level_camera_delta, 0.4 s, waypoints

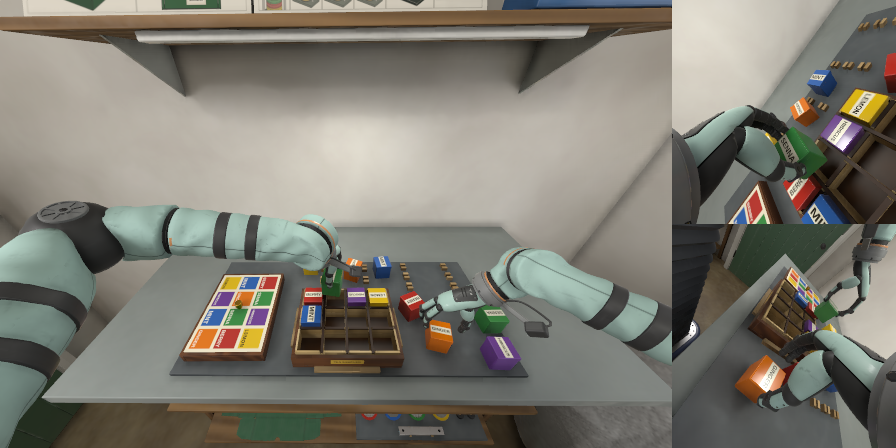R 230 457 280, 0 100 0, -97 0 24, 58, tips 13 4 105, 20 74 105, 5 75 105. L -12 406 378, 0 100 0, -19 0 -98, 41, tips 13 -12 104, 20 -66 106, 5 -66 105. Base. Camera 538, 0 56 83, 100 1 0

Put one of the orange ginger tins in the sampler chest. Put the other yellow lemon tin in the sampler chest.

R500500500500500500500t500500500i500500500m500500500 L507503493500478500485t501489498i500505500m500506499 B500500500
